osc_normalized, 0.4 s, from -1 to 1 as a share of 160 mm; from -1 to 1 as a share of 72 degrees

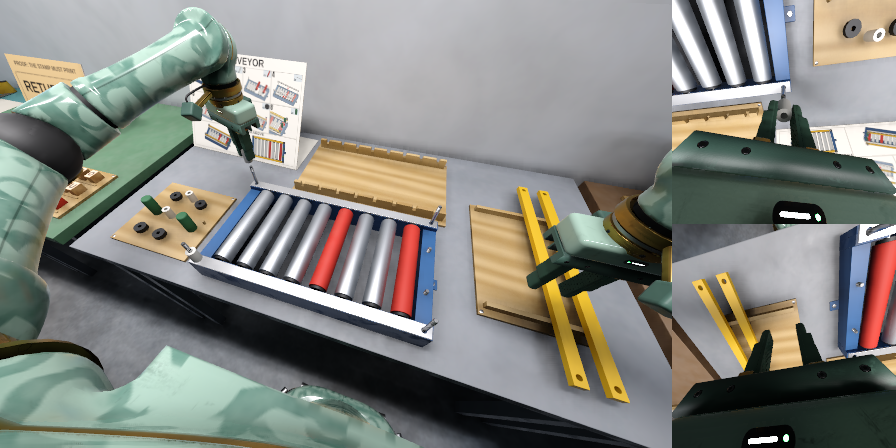R 401 -243 155, 1 0 -100, 0 100 0, 33. L 560 370 154, 0 1 -100, 34 94 1, 19. Base. Head 17 52. Camera 176 22 470, 59 18 -78, 30 -95 0

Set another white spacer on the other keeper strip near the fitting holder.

[0.000, 0.000, 0.000, 0.000, 0.000, 0.000, 0.39, -0.008, -0.010, -0.053, 0.000, 0.000, 0.000, 0.99, 0.000, 0.000, 0.000, 0.000, 0.000]
